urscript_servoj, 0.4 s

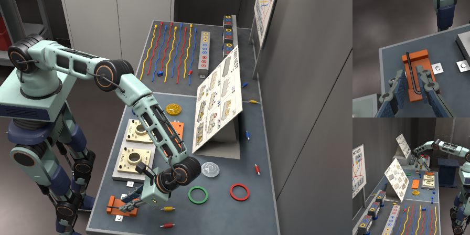R joints 21 77 -27 49 4 92 -37, 416 -351 57, -65 0 -76, 1 100 0, 22. Torso joints 452. Base. Camera 589 -889 1001, -4 71 -70, 99 9 4
servoj([0.3651, 1.3420, -0.4760, 0.8471, 0.0697, 1.5994, -0.6449])
rq_move(215)
set_torso([0.452])
set_base([0.000, 0.000, 0.0000])

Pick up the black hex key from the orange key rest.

servoj([0.3633, 1.3388, -0.4745, 0.8835, 0.0695, 1.5631, -0.6459])
